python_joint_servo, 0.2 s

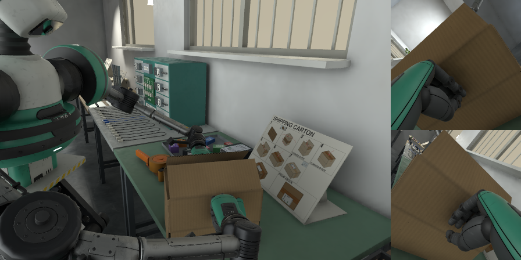R joints 60 19 -72 52 138 -70 -101, 483 42 132, -14 57 -81, -23 78 58, 9, tips 16 31 124, 21 54 125, 4 56 125, -12 57 122, -28 79 112. L joints 4 66 -24 91 -33 56 77, 407 256 126, 20 -56 -80, -26 76 -60, 0, tips 14 -43 119, 25 -48 125, 4 -44 124, -12 -49 121, -28 -53 109. Torso joints 329. Base. Camera 519 -542 574, -15 94 -31, 99 16 1
right.servo_j([1.047, 0.326, -1.262, 0.902, 2.411, -1.229, -1.759])
right.gripper.move(0.009)
right.move_thumb(0.016, 0.031, 0.124)
right.move_index(0.021, 0.054, 0.125)
right.move_middle(0.004, 0.056, 0.125)
right.move_ring(-0.012, 0.057, 0.122)
right.move_little(-0.028, 0.079, 0.112)
left.servo_j([0.069, 1.160, -0.418, 1.597, -0.568, 0.983, 1.336])
left.gripper.move(0.000)
left.move_thumb(0.014, -0.043, 0.119)
left.move_index(0.025, -0.048, 0.125)
left.move_middle(0.004, -0.044, 0.124)
left.move_ring(-0.012, -0.049, 0.121)
left.move_little(-0.028, -0.053, 0.109)
torso.move(0.329)
base.move(0.000, 0.000, 0.000)

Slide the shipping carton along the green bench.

right.servo_j([1.061, 0.295, -1.282, 0.903, 2.391, -1.227, -1.728])
right.gripper.move(0.001)
right.move_thumb(0.015, 0.035, 0.124)
right.move_index(0.021, 0.051, 0.125)
right.move_middle(0.004, 0.051, 0.125)
right.move_ring(-0.012, 0.051, 0.122)
right.move_little(-0.028, 0.090, 0.109)
left.servo_j([0.118, 1.160, -0.442, 1.587, -0.599, 1.004, 1.371])
left.move_thumb(0.009, -0.041, 0.119)
left.move_index(0.025, -0.049, 0.125)
left.move_middle(0.004, -0.049, 0.125)
left.move_ring(-0.012, -0.051, 0.122)
left.move_little(-0.028, -0.054, 0.109)
